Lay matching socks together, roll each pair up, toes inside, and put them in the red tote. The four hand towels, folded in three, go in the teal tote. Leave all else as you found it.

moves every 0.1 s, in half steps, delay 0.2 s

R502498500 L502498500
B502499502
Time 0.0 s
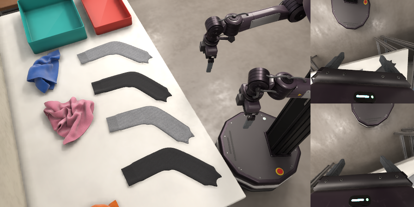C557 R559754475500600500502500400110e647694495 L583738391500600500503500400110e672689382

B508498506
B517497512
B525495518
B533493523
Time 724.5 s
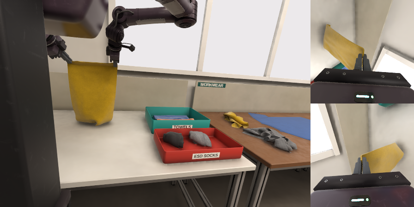C514 R440499470480564574513577437003e529441415 L380499457520560577488423563003e310459351

R493464542510500502500e494490506 L491464544510500502500
R495474530508500502500 L495474530508500502500
R498484514 L498486512
L500492500
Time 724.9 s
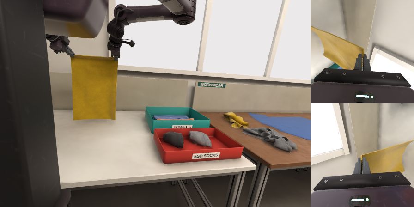C514 R438491480479559578512581442003e528439415 L378491468519555581489419557003e311459356

hold
hold
hold
hold
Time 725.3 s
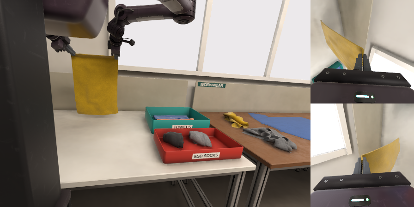C514 R437489482479557579511582444003e528438415 L378489470519554582489418556003e312459356

hold
hold
hold
hold
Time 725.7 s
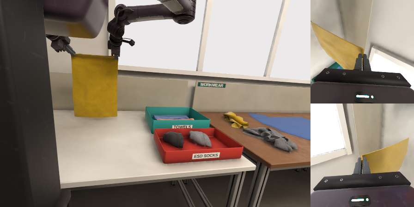C514 R437489482479557579511582444003e528438415 L378489470519554582489418556003e312459356

hold
hold
hold
hold
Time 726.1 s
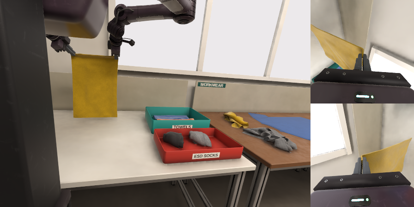C514 R437489482479557579511582444003e528438415 L378489470519554582489418556003e312459356

hold
hold
hold
hold
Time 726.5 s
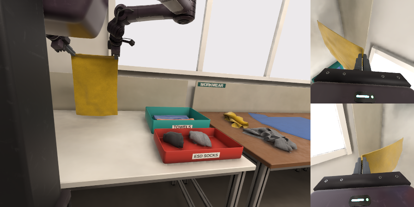C514 R437489482479558579511582444003e528438415 L378489470519554582489418556003e312459356

hold
hold
hold
hold
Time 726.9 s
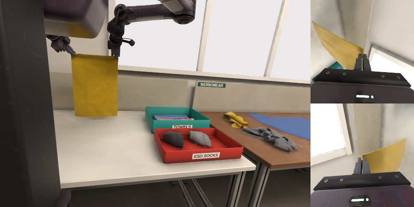C514 R437489482479557579511582444003e528438415 L378489470519554582489418556003e312459356

hold
hold
hold
hold
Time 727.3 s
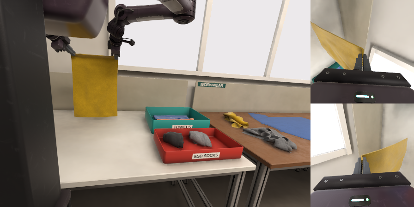C514 R437489482479557579511582444003e528438415 L378489470519554582489418556003e312459356

hold
hold
hold
R502502502 L500500502
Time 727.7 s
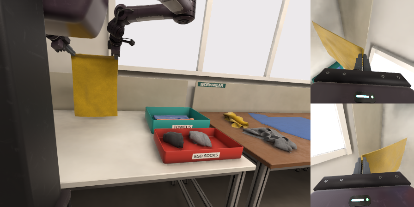C514 R437489482479557579511582444003e528438415 L378489470519554582489418556003e312459356

R500504506 L500504508
R500508512 L498510514
R498510518 L496512518
R498512518502500500500 L496512520
